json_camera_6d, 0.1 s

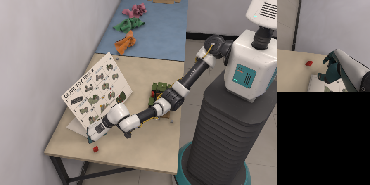R -213 224 1206, -30 38 87, -75 47 -46, 23, tips 15 21 125, 15 73 125, 6 43 74, -10 40 66, -21 39 60. Base. Camera 1877, -1 -72 -70
{"arm": {"position": [-0.213, 0.224, 1.206], "rotation": [0.588, 0.796, -0.144, -0.751, 0.471, -0.462], "gripper": 0.023, "thumb": [0.015, 0.021, 0.125], "index": [0.015, 0.073, 0.125], "middle": [0.006, 0.043, 0.074], "ring": [-0.010, 0.040, 0.066], "little": [-0.021, 0.039, 0.060]}, "base": [0.000, 0.000, 0.000]}

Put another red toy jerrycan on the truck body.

{"arm": {"position": [-0.218, 0.248, 1.214], "rotation": [0.527, 0.842, -0.115, -0.790, 0.435, -0.431], "gripper": 0.023, "thumb": [0.015, 0.021, 0.125], "index": [0.015, 0.073, 0.125], "middle": [0.006, 0.043, 0.074], "ring": [-0.010, 0.041, 0.065], "little": [-0.021, 0.039, 0.060]}, "base": [0.000, 0.000, 0.000]}
